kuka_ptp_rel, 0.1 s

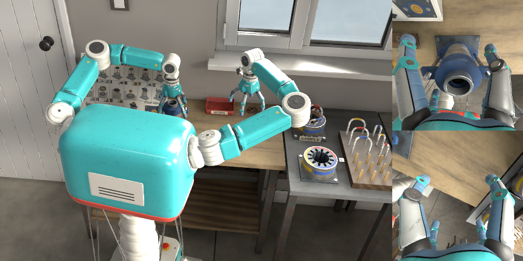R joints 94 81 -70 105 -72 96 -37, 447 -338 236, 1 1 -100, -13 -99 -1, 123, tips 0 -69 122, 69 0 123, 0 68 123, -67 0 123. L joints 111 26 -84 88 -71 82 47, 419 -26 174, -1 0 -100, 81 -59 0, 124, tips 0 69 125, 88 0 114, 0 -68 125, -89 0 114. Torso joints 323. Camera -933 -469 1247, 74 18 -65, 25 -97 2

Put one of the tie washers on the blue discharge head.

L: GRIP(126.1)
L: SET_thumb({thumb_x 0.0, thumb_y 1.4, thumb_z -0.9})
L: SET_index({index_x 2.9, index_y 0.0, index_z -2.4})
L: SET_ring({ring_x -3.0, ring_y 0.0, ring_z -2.4})
